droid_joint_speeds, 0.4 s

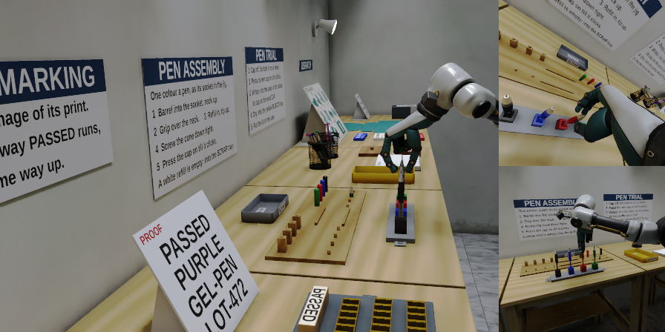R joints 12 4 95 -32 -94 67, 441 -354 129, 0 0 -100, 28 -96 0, 18, tips 13 31 124, 25 62 125, 6 65 125, -10 41 60, -22 41 54. Torso joints 457. Base. Camera 1478 355 394, -62 -76 -20, -77 64 -5

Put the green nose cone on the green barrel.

[0.04, 0.03, 0.14, 0.03, -0.14, -0.11, 0.80, 0.002, 0.001, 0.001, -0.002, -0.005, 0.002, 0.000, -0.005, 0.000, 0.000, 0.000, 0.003, 0.002, -0.005, 0.006, 0.000, 0.000, 0.000, 0.000]
